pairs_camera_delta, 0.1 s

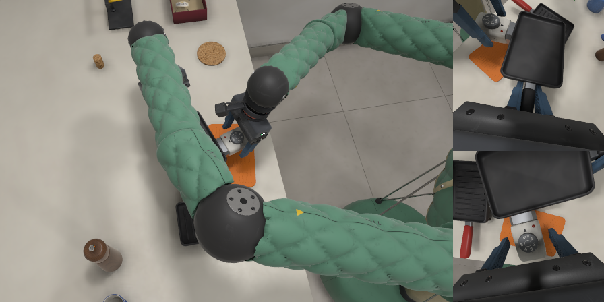R 24 -31 1009, -31 51 81, -48 -81 33, 79. L -128 -86 1016, 24 79 56, -85 45 -26, 22. Camera 1017, 4 -40 -92

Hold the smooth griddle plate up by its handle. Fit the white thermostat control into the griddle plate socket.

R: position x=+11 y=-16 z=-20 | L: position x=+0 y=-1 z=-2 rotation rx=-0.8 ry=+0.6 rz=-0.3 grip=-22
